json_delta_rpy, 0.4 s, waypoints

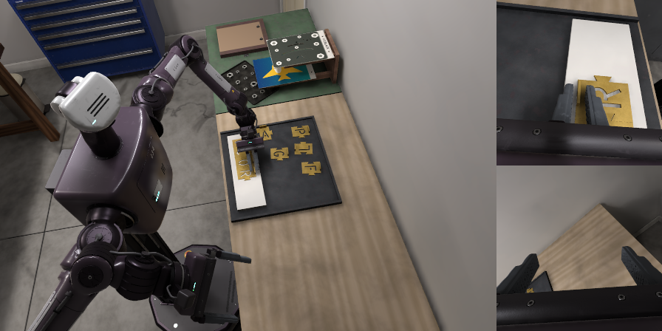R 404 -309 1432, 79 11 -60, -20 -89 -42, 110. L 346 320 946, 17 -75 -64, -98 -22 1, 15. Base. Camera 523 -518 2194, -13 56 -82, 99 8 -10

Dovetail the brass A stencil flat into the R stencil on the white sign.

{"right": {"position": {"x": -0.1, "y": -0.8, "z": -0.1}, "rotation": {"roll": 0.0, "pitch": -0.1, "yaw": 0.0}}, "left": {"position": {"x": -0.3, "y": 35.6, "z": 31.3}, "rotation": {"roll": 0.3, "pitch": -0.3, "yaw": 14.9}}, "base": {"forward": 0.0, "left": 0.6, "turn_left": 0.0}}
